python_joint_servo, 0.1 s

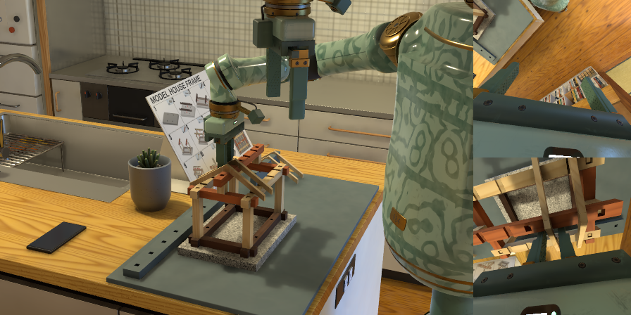R joints 47 65 -51 111 113 -116 113, 391 -360 199, -1 -1 -100, 58 81 -1, 21. L joints 136 27 -111 97 163 -107 96, 399 116 482, 0 0 -100, 0 100 0, 110. Torso joints 528. Base. Camera 662 1005 732, -20 -92 -34, -98 21 1
right.servo_j([0.826, 1.140, -0.882, 1.931, 1.964, -2.033, 1.976])
right.gripper.move(0.021)
left.servo_j([2.366, 0.474, -1.932, 1.690, 2.841, -1.872, 1.676])
left.gripper.move(0.110)
torso.move(0.528)
base.move(0.000, 0.000, 0.000)

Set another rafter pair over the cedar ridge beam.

right.servo_j([0.834, 1.140, -0.883, 1.931, 1.972, -2.040, 1.981])
